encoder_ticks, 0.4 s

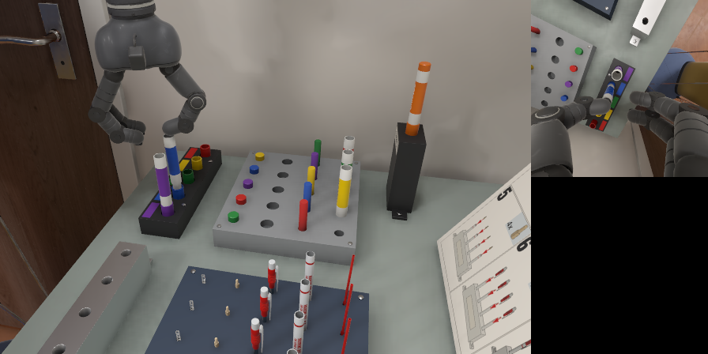R joints 122 20 -109 133 -65 17 16, 511 -1 111, 1 -1 -100, -100 -9 -1, 26, tips 0 -25 158, 15 24 160, -15 23 160. Torso joints 585. Camera 633 -598 418, 6 83 -55, 100 -8 -1
3438,2274,807,3560,1306,2236,2235,26,0,-25,158,15,24,160,-15,23,160,585

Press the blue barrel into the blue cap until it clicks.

3419,2277,797,3556,1311,2217,2227,26,0,-25,159,15,24,160,-15,23,160,585
